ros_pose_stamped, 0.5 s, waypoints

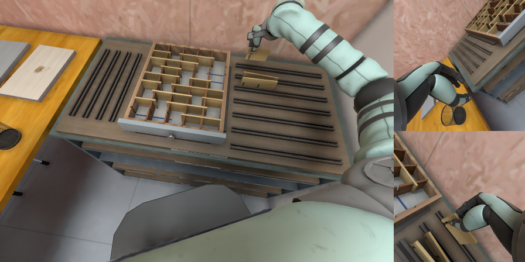R 595 -380 160, 2 -1 -100, 97 -22 2, 1, tips 13 32 104, 17 46 105, 4 45 105. L 403 389 228, 0 0 -100, -90 43 0, 25, tips 13 -20 104, 18 -58 105, 3 -58 105. Base. Camera 123 -19 587, 42 -15 -89, -27 -96 3
right_pose: {position: {x: 0.5952, y: -0.3798, z: 0.1597}, orientation: {x: 0.782, y: 0.623, z: 0.003, w: 0.012}}
right_gripper: {position: 0.0005}
right_thumb: {thumb_x: 0.0135, thumb_y: 0.0325, thumb_z: 0.1041}
right_index: {index_x: 0.0169, index_y: 0.0464, index_z: 0.1046}
right_middle: {middle_x: 0.0039, middle_y: 0.0449, middle_z: 0.1054}
left_pose: {position: {x: 0.4031, y: 0.3894, z: 0.2284}, orientation: {x: 0.535, y: -0.845, z: 0.001, w: 0.002}}
left_gripper: {position: 0.0253}
left_thumb: {thumb_x: 0.0126, thumb_y: -0.0201, thumb_z: 0.1040}
left_index: {index_x: 0.0179, index_y: -0.0578, index_z: 0.1049}
left_middle: {middle_x: 0.0031, middle_y: -0.0582, middle_z: 0.1049}
base: {forward: 0.0000, left: 0.0000, turn_left: 0.000}

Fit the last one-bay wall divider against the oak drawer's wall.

right_pose: {position: {x: 0.6379, y: -0.2523, z: 0.1431}, orientation: {x: 0.819, y: 0.574, z: 0.012, w: 0.024}}
right_thumb: {thumb_x: 0.0152, thumb_y: 0.0495, thumb_z: 0.0971}
right_index: {index_x: 0.0166, index_y: 0.0357, index_z: 0.1002}
right_middle: {middle_x: 0.0035, middle_y: 0.0384, middle_z: 0.1023}
left_pose: {position: {x: 0.4033, y: 0.3901, z: 0.2281}, orientation: {x: 0.535, y: -0.845, z: 0.001, w: 0.003}}
left_gripper: {position: 0.0255}
left_thumb: {thumb_x: 0.0126, thumb_y: -0.0203, thumb_z: 0.1041}
left_index: {index_x: 0.0183, index_y: -0.0577, index_z: 0.1048}
left_middle: {middle_x: 0.0026, middle_y: -0.0582, middle_z: 0.1049}
base: {forward: 0.0000, left: -0.0001, turn_left: 0.000}
